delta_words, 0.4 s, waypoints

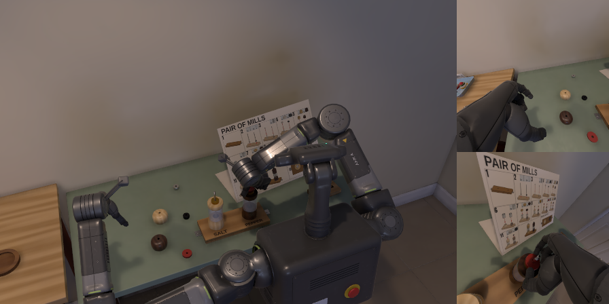R 56 1018 1041, -16 98 12, 59 0 81, 17, tips 18 24 107, 17 68 108, 6 45 63, -10 42 56, -22 42 51. L -348 910 835, 31 92 24, 62 -1 -79, 48, tips 15 -4 124, 15 -89 125, 7 -44 74, -10 -40 66, -22 -39 60. Base. Camera 1164, -1 63 78, 100 2 0

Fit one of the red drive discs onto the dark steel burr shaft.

R down 4 close 15t499503498i501495498m500500500r499500501l501500500 L tipaway 0 open 1t500502500i500497500m500500500l501500499 B500500500
